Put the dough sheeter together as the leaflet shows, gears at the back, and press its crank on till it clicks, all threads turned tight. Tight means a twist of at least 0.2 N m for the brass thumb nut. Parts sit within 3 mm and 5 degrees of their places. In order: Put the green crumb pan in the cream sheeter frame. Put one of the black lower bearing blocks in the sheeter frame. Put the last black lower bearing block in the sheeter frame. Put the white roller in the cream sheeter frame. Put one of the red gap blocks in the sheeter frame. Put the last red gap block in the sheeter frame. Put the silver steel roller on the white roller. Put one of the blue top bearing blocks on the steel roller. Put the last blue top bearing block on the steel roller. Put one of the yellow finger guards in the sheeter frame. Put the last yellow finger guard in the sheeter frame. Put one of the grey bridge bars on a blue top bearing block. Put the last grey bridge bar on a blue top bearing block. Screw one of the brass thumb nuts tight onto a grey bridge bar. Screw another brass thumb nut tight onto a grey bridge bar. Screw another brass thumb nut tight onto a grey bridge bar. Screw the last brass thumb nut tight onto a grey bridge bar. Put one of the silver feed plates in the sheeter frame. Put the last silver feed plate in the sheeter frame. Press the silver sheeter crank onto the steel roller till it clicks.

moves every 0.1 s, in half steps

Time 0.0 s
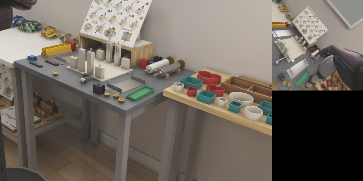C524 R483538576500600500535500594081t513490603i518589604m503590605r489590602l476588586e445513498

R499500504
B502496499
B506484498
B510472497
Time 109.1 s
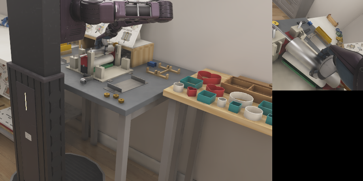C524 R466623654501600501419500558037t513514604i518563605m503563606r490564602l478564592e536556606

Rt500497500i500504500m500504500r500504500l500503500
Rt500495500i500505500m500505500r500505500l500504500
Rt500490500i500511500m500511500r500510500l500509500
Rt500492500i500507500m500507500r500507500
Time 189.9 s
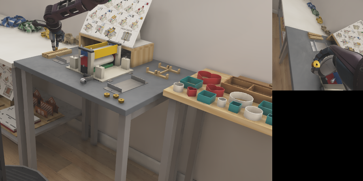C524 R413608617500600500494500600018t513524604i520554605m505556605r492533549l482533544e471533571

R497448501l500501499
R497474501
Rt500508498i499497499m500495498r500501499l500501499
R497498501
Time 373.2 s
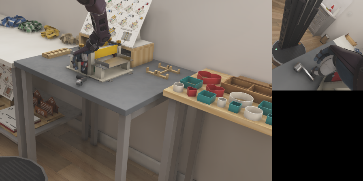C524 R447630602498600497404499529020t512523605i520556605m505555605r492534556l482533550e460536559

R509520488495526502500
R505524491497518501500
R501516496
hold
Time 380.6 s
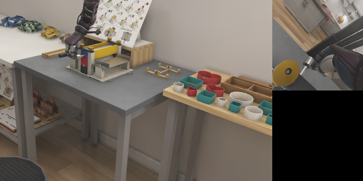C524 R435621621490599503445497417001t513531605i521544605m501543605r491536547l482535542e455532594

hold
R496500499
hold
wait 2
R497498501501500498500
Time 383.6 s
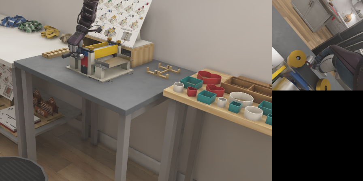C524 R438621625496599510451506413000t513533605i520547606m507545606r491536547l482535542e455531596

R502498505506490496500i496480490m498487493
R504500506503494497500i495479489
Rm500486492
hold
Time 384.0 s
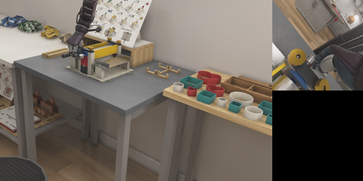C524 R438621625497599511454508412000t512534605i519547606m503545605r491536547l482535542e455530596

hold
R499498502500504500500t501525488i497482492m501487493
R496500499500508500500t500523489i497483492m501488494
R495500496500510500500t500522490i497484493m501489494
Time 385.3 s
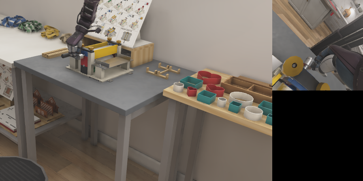C524 R437621624497599512443508418001t511530605i519544605m506544605r491536547l482535542e456530592

R498500499510500491500t500501500i501500500m500501500
R499498502512500492500t500498500i500502500m500502500
Rt500496500i500504500m500504500
R499498502503500499500t500493499i500508500m500508499r500500501l500499501
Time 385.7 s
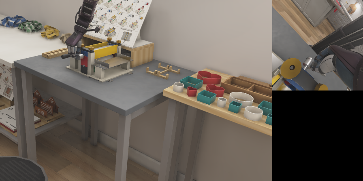C524 R437621624501598518444516419006t512528606i519547605m506546605r491536547l482535542e457529591

Rt501495499i500508500r500498505l500498504
R498500499t501498499i500505500m499505500r500499504l500499503
Rt501501500r500498504l501498503
Rr500500504l501499504
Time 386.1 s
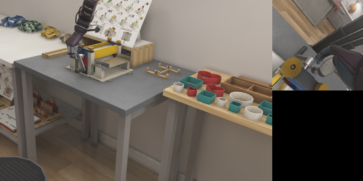C524 R437621624502598518444516419017t512524605i519554605m505553605r491534551l482533546e457529590

hold
R498490499r500501503
R498474495r500500502l500500501
R494454489l500500501e513462483
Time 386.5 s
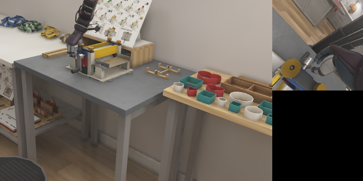C524 R438619624502598518444516419016t513525605i519554605m505553605r491534555l482533549e458527589

R486436480
R478424472
R472418468
R468418466
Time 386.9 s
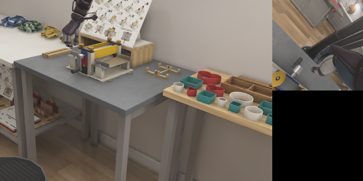C524 R434604618502598519444517419016t513525605i519554605m505553605r491534555l482532550e461517583

R468420466
R472434472
R479454481
R487472491
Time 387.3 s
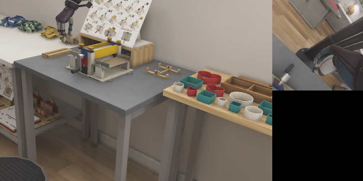C524 R429590612502598519444517419016t513525605i519554605m505553605r491534555l482532550e463509575

hold
hold
hold
hold
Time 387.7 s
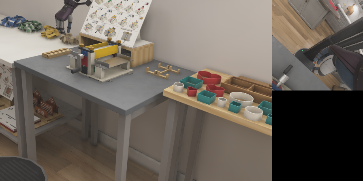C524 R428589612502598518444516419016t513525605i519554605m505553605r491534555l482532550e463508574

hold
hold
hold
hold
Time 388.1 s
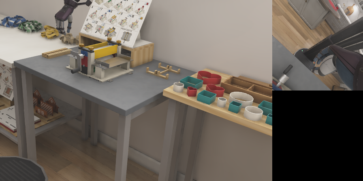C524 R428589612502598518444516419016t513525605i519554605m505553605r491534555l482532550e463508574

hold
hold
hold
hold
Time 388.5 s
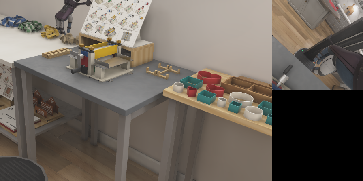C524 R428589612502598518444516419016t513525605i519554605m505553605r491534555l482532550e463508574

done
